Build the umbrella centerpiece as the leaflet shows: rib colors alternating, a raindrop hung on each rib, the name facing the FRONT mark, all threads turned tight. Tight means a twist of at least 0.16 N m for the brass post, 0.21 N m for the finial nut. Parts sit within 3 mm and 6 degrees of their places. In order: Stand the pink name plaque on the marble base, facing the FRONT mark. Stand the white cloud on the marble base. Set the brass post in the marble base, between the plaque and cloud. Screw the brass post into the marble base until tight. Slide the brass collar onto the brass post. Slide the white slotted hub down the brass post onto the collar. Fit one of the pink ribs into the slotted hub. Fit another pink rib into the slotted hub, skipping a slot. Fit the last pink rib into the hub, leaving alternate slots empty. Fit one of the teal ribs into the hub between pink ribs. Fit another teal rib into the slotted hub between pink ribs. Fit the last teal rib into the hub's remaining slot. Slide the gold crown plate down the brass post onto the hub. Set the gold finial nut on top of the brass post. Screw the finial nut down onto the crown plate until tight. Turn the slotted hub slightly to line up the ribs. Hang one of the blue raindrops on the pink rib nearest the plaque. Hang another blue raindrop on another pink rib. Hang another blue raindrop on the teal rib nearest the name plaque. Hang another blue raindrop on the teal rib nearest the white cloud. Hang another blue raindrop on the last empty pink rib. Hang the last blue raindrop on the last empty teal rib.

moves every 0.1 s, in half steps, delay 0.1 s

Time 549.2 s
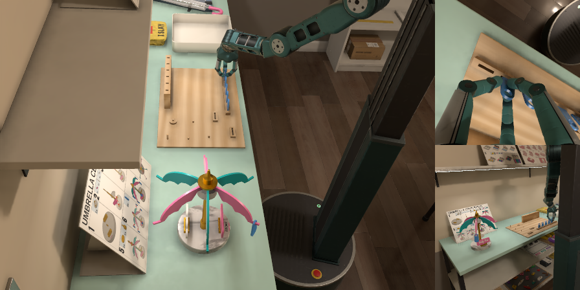C547 R527783629500600507505507400009t500481652i507504653m490506652e571699566

R501504502i491497495m508498496
R500508500i491497495m508498496
R500510500i491497495m508498496
Ri492497496m508498496
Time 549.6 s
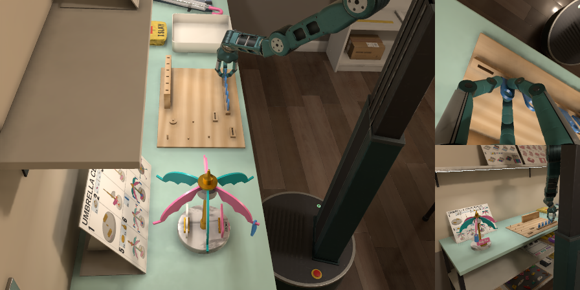C547 R527784629500600507505507400009t500481652i507504653m490506652e571698567

Ri492497496m508498496
Ri491497496m508498496
Ri491497495m508498496
Rt500502499i496498498m504499498
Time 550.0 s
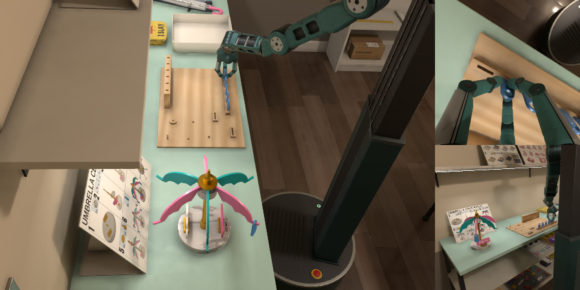C547 R527784629500600507505507400009t500481652i507504653m490506652e570697567

Rt500501500i500500499m501500500
Rt500499500i501501500m499500500
Rt500498500i501501500m499501500
Rt500497500i502501500m498501500
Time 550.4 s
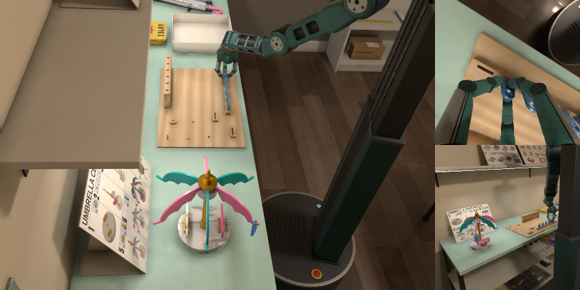C547 R527784629500600507505507400012t500480652i509505653m489506652e570697567

Rt500497500i502501500m497501500
Rt500492500i511506500m490506500
Rt500489500i516509500m487507500
Rt500492500
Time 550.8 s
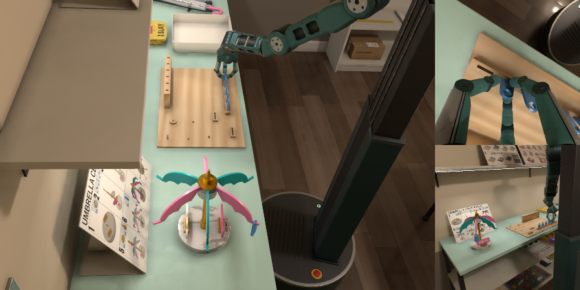C547 R527784629500600507505507400024t500474652i514508653m484509652e570697567

Rt500497500
Rt500502500
hold
hold
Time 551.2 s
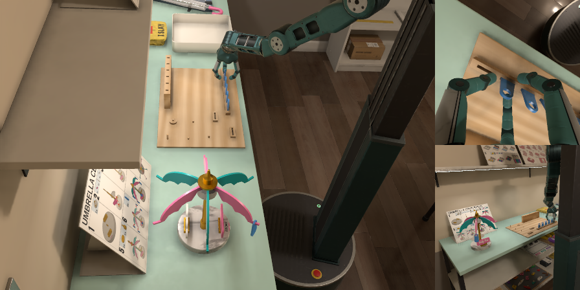C547 R527784629500600507505507400042t500470652i526515653m475514652e570697567

hold
R500494500
R500482500
R500464500
R500444500
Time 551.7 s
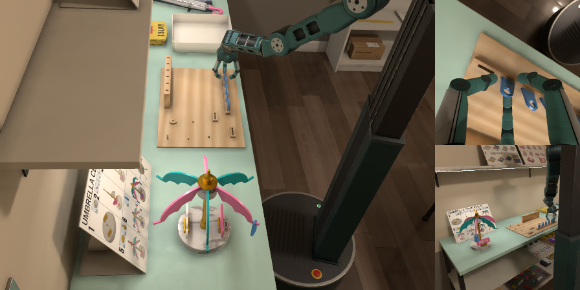C547 R527783629500600507505507400042t500471652i526515653m475514652e571699566

R499440498
R499452498
R500472500
R501488502
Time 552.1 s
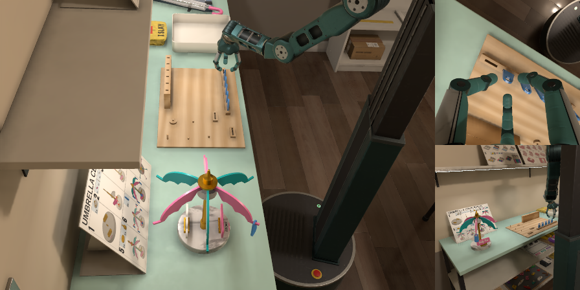C547 R527772629500600507505507400042t500471652i526515653m475514652e574703563

hold
hold
hold
R499500496509500501500
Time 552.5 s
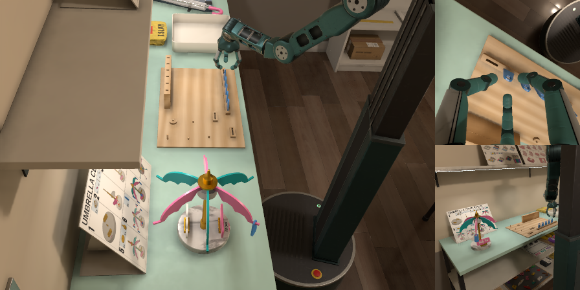C547 R527771629500600507505507400042t500471652i526515653m475514652e575703563

R497500492515500501500
R498502490520500501500
R497500492520500501500
R500500494513500502500
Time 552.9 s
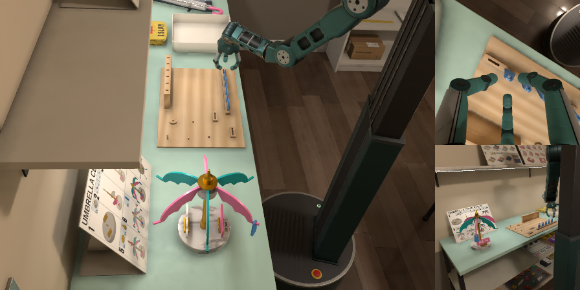C547 R526771628499599515505515401042t500471652i526515653m475514652e576705559

R499500498
hold
hold
R499516503497498497500
